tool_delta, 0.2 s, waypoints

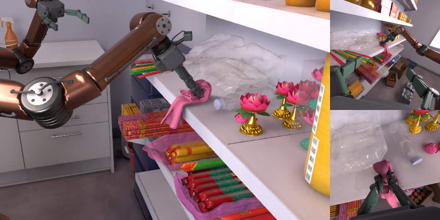R 103 373 1062, 59 78 20, 32 1 -95, 12. L -361 228 1413, 73 30 -61, -66 7 -75, 138. Camera 1491, 0 39 92, 100 -1 0

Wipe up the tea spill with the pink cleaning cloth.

R495503506499499500495 L500500501
